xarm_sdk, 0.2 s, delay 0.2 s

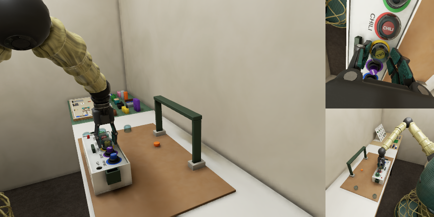R 622 -191 134, 0 -1 -100, 100 -7 0, 53. Base. Camera 435 -1068 538, 45 84 -30, 87 -48 -5
arm.set_servo_cartesian([621.9, -190.7, 134.1, 179.9, 0.3, 85.9])
arm.set_gripper_position(399)
base.move(0.0, 0.0, 0.0)

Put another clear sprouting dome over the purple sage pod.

arm.set_servo_cartesian([621.9, -187.6, 168.2, 179.8, 0.3, 85.8])
base.move(0.1, 0.0, 0.0)
